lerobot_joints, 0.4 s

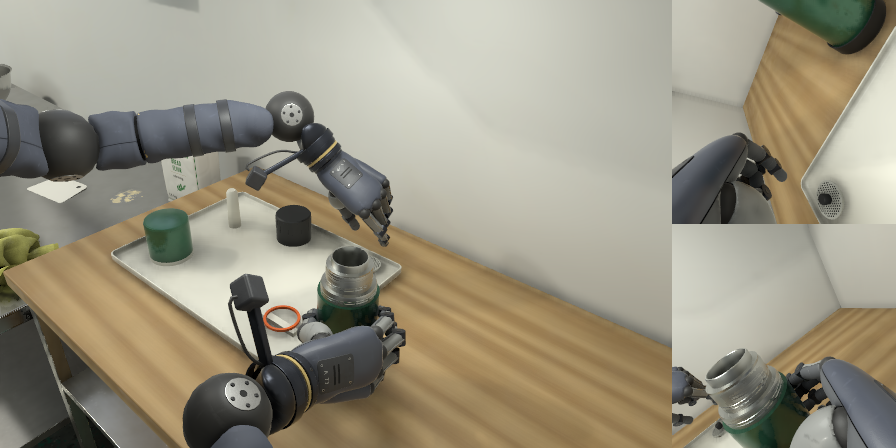R joints 25 27 -67 115 -31 -62 143, 510 19 104, 55 74 -39, 81 -58 4, 65, tips 21 9 125, 23 89 125, 5 88 125, -12 84 121, -28 84 109. L joints 55 32 -50 67 -100 57 104, 687 189 76, 44 5 -90, -12 99 0, 31, tips 15 -15 125, 15 -78 126, 6 -43 74, -10 -40 66, -22 -39 59. Torso joints 679. Base. Camera 207 -353 533, 52 68 -52, 80 -60 2
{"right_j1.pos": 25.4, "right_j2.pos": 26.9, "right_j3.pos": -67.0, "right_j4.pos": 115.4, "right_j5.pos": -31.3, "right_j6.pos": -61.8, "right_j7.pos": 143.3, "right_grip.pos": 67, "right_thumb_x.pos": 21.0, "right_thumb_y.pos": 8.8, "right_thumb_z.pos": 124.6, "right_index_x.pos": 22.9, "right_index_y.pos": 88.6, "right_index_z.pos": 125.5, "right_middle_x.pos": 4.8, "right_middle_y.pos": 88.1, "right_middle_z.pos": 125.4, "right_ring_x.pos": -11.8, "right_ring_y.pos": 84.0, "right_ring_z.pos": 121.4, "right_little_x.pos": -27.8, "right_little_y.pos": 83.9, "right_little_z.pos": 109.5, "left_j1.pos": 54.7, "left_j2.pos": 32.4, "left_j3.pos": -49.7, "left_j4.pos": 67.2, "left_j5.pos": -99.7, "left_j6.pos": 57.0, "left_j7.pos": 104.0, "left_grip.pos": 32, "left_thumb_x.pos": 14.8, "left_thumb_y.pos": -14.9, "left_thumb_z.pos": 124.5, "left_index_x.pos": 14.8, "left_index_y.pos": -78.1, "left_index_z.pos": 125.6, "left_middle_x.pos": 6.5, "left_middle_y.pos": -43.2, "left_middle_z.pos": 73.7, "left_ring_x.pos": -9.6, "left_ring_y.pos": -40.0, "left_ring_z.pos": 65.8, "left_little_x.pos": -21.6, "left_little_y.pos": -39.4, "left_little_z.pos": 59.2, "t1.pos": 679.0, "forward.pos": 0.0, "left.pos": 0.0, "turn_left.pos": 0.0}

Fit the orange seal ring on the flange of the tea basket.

{"right_j1.pos": 25.3, "right_j2.pos": 26.8, "right_j3.pos": -67.1, "right_j4.pos": 114.8, "right_j5.pos": -30.7, "right_j6.pos": -61.8, "right_j7.pos": 143.3, "right_grip.pos": 52, "right_thumb_x.pos": 21.0, "right_thumb_y.pos": 61.8, "right_thumb_z.pos": 107.6, "right_index_x.pos": 21.2, "right_index_y.pos": 58.5, "right_index_z.pos": 121.4, "right_middle_x.pos": 4.7, "right_middle_y.pos": 70.2, "right_middle_z.pos": 122.3, "right_ring_x.pos": -11.3, "right_ring_y.pos": 76.8, "right_ring_z.pos": 121.1, "right_little_x.pos": -27.8, "right_little_y.pos": 84.3, "right_little_z.pos": 109.5, "left_j1.pos": 53.9, "left_j2.pos": 31.6, "left_j3.pos": -49.8, "left_j4.pos": 65.4, "left_j5.pos": -99.5, "left_j6.pos": 56.0, "left_j7.pos": 102.4, "left_grip.pos": 12, "left_thumb_x.pos": 14.8, "left_thumb_y.pos": -28.4, "left_thumb_z.pos": 124.6, "left_index_x.pos": 14.8, "left_index_y.pos": -63.6, "left_index_z.pos": 125.7, "left_middle_x.pos": 6.5, "left_middle_y.pos": -43.3, "left_middle_z.pos": 73.9, "left_ring_x.pos": -9.6, "left_ring_y.pos": -40.0, "left_ring_z.pos": 65.4, "left_little_x.pos": -21.4, "left_little_y.pos": -39.4, "left_little_z.pos": 59.2, "t1.pos": 678.6, "forward.pos": 0.0, "left.pos": 0.0, "turn_left.pos": 0.0}
